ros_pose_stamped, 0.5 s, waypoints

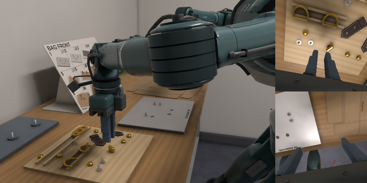R 331 -270 166, 0 0 -100, 0 -100 0, 92. L 442 267 71, 0 0 -100, -1 -100 0, 16. Base. Camera 186 831 371, 29 -92 -28, -95 -30 -1
right_pose: {position: {x: 0.3312, y: -0.2701, z: 0.1656}, orientation: {x: -1.000, y: 0.000, z: -0.001, w: 0.002}}
right_gripper: {position: 0.0920}
left_pose: {position: {x: 0.4422, y: 0.2673, z: 0.0714}, orientation: {x: -1.000, y: 0.005, z: -0.001, w: 0.000}}
left_gripper: {position: 0.0164}
base: {forward: 0.0000, left: 0.0000, turn_left: 0.000}

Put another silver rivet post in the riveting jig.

right_pose: {position: {x: 0.3311, y: -0.2700, z: 0.1657}, orientation: {x: -1.000, y: 0.000, z: -0.001, w: 0.002}}
left_pose: {position: {x: 0.4465, y: 0.3344, z: 0.0550}, orientation: {x: -1.000, y: 0.004, z: -0.001, w: 0.002}}
base: {forward: 0.0000, left: -0.0002, turn_left: 0.000}
